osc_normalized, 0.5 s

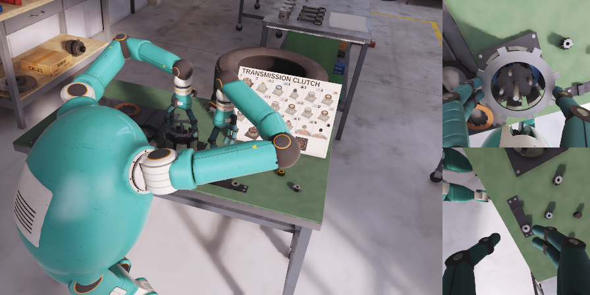R 380 -152 170, 1 0 -100, 99 13 1, 52, tips 0 -35 145, 12 34 146, -12 35 147. L 403 91 111, 0 -1 -100, 14 -99 1, 112, tips 0 68 146, 12 -61 146, -12 -60 146. Base. Camera -438 -933 945, 59 57 -57, 73 -68 8

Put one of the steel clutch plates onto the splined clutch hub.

[0.000, 0.000, 0.000, 0.000, 0.000, 0.000, 0.18, 0.000, 0.000, 0.000, 0.000, 0.000, 0.000, 0.000, 0.000, 0.000, -0.011, 0.022, -0.127, 0.013, -0.004, -0.036, -0.54, 0.000, 0.000, 0.000, 0.000, 0.000, 0.000, 0.000, 0.000, 0.000, 0.000, 0.000, 0.000]
